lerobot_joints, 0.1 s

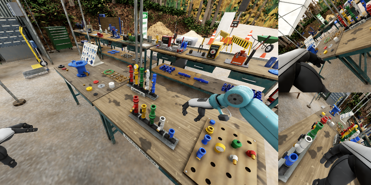R joints 17 55 -3 116 68 -76 -8, 443 -329 191, 0 1 -100, 84 55 1, 41, tips 15 19 125, 24 75 126, 6 75 126. L joints 102 111 -110 139 46 -38 41, 373 389 230, 26 -2 -97, -96 10 -26, 96, tips 15 12 123, 21 -106 124, 4 -106 125. Torso joints 367. Base. Head -8 38. Camera 134 -12 620, 78 -11 -61, -14 -99 0
{"right_j1.pos": 17.3, "right_j2.pos": 55.0, "right_j3.pos": -3.1, "right_j4.pos": 115.7, "right_j5.pos": 67.8, "right_j6.pos": -76.5, "right_j7.pos": -8.0, "right_grip.pos": 43, "right_thumb_x.pos": 14.7, "right_thumb_y.pos": 19.2, "right_thumb_z.pos": 124.9, "right_index_x.pos": 23.8, "right_index_y.pos": 75.2, "right_index_z.pos": 125.8, "right_middle_x.pos": 6.0, "right_middle_y.pos": 75.3, "right_middle_z.pos": 125.6, "left_j1.pos": 101.7, "left_j2.pos": 110.6, "left_j3.pos": -110.2, "left_j4.pos": 139.3, "left_j5.pos": 46.4, "left_j6.pos": -37.9, "left_j7.pos": 41.1, "left_grip.pos": 100, "left_thumb_x.pos": 15.2, "left_thumb_y.pos": 12.0, "left_thumb_z.pos": 123.1, "left_index_x.pos": 21.2, "left_index_y.pos": -105.7, "left_index_z.pos": 124.2, "left_middle_x.pos": 4.1, "left_middle_y.pos": -106.2, "left_middle_z.pos": 125.3, "t1.pos": 366.8, "forward.pos": 0.0, "left.pos": 0.0, "turn_left.pos": 0.0, "pan.pos": -8.0, "tilt.pos": 37.9}

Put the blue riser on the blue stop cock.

{"right_j1.pos": 0.6, "right_j2.pos": 57.2, "right_j3.pos": 9.5, "right_j4.pos": 117.6, "right_j5.pos": 65.1, "right_j6.pos": -71.4, "right_j7.pos": -4.9, "right_grip.pos": 43, "right_thumb_x.pos": 15.0, "right_thumb_y.pos": 19.2, "right_thumb_z.pos": 124.9, "right_index_x.pos": 23.7, "right_index_y.pos": 74.8, "right_index_z.pos": 125.8, "right_middle_x.pos": 5.7, "right_middle_y.pos": 75.1, "right_middle_z.pos": 126.3, "left_j1.pos": 101.7, "left_j2.pos": 110.5, "left_j3.pos": -110.3, "left_j4.pos": 139.3, "left_j5.pos": 46.2, "left_j6.pos": -37.9, "left_j7.pos": 41.2, "left_grip.pos": 100, "left_thumb_x.pos": 15.2, "left_thumb_y.pos": 12.0, "left_thumb_z.pos": 123.1, "left_index_x.pos": 21.2, "left_index_y.pos": -105.7, "left_index_z.pos": 124.2, "left_middle_x.pos": 4.1, "left_middle_y.pos": -106.2, "left_middle_z.pos": 125.3, "t1.pos": 366.8, "forward.pos": 0.0, "left.pos": 0.1, "turn_left.pos": 0.0, "pan.pos": -7.9, "tilt.pos": 37.8}
